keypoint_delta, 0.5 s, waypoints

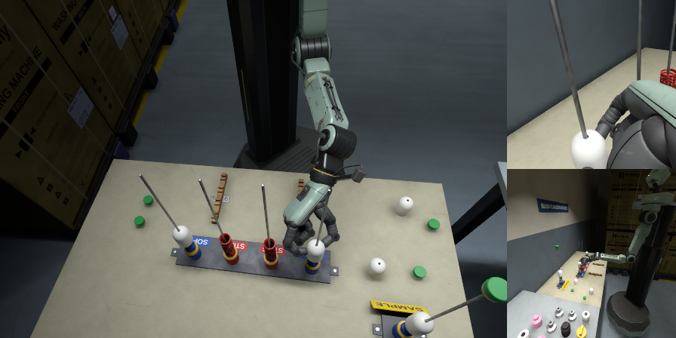R 87 748 261, 23 73 -64, -94 1 -33, 21, tips 22 29 129, 23 84 130, 8 54 76, -13 51 67. Base. Camera 888, -7 83 56, 100 8 0

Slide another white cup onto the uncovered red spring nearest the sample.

R510510550507500503493500497t499495500i499506500m500500507r500497507 B500500500
